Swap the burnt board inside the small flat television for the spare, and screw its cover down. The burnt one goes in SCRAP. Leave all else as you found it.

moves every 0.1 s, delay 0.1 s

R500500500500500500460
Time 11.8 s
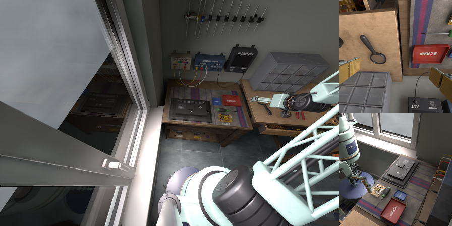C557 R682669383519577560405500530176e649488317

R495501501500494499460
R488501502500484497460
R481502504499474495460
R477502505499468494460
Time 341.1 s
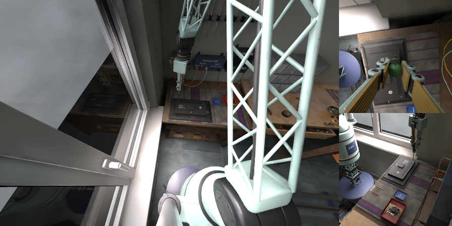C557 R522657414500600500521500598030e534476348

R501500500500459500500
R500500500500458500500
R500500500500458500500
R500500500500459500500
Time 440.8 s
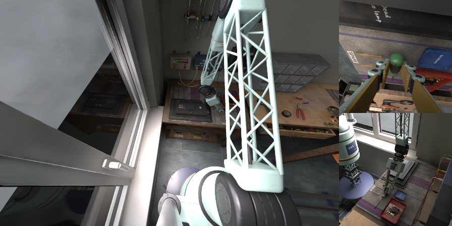C557 R618709395565575494509500600031e563527387

hold
hold
hold
hold
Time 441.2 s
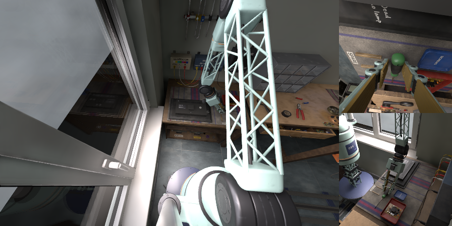C557 R619709395564576494509500600039e563527387

hold
R499487500
R498473500
R495460500
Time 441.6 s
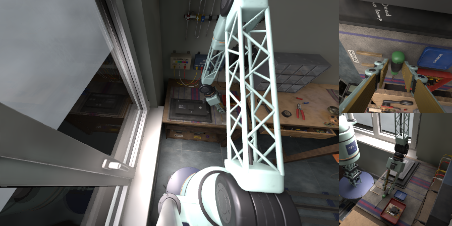C557 R618703396564577494509500600039e563522385

R493456501
R489452501
R487449501
R486449502
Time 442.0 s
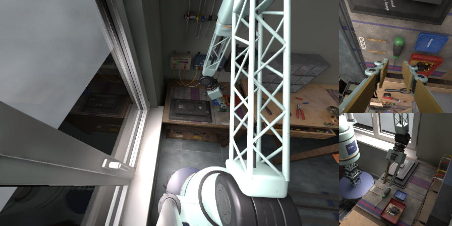C557 R614683396564577495509500600039e559503373

R487452501
R490461501
R493473500
R496487501
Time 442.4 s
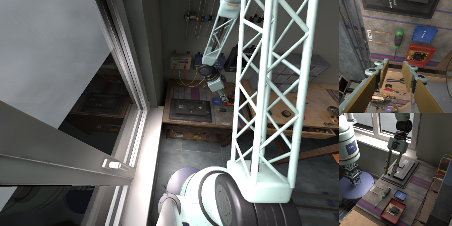C557 R609666396564577495509500600039e555489363

hold
R500500501
hold
hold
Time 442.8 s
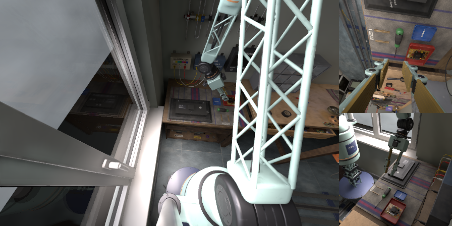C557 R609665396564577494509500600039e555489362

hold
hold
hold
hold
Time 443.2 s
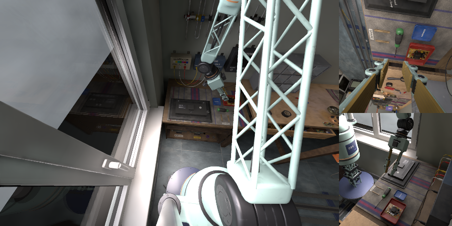C557 R609665396564577494509500600039e555489362

hold
hold
hold
hold
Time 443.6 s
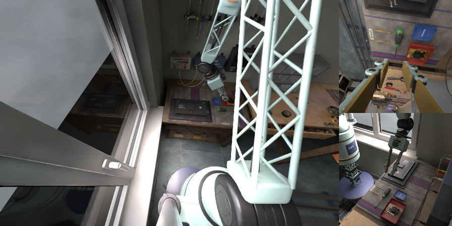C557 R609665396564577494509500600039e555489362

done
